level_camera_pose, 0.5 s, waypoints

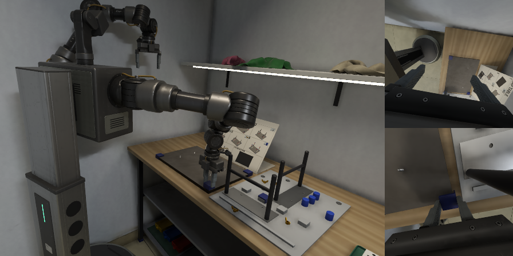R 109 522 908, 0 100 0, 63 0 -78, 37. L -242 45 1297, 0 100 0, 83 0 55, 110. Base. Camera 573, 2 29 96, 100 -6 0
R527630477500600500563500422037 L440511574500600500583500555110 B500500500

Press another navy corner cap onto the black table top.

R527631477500600500562500422027
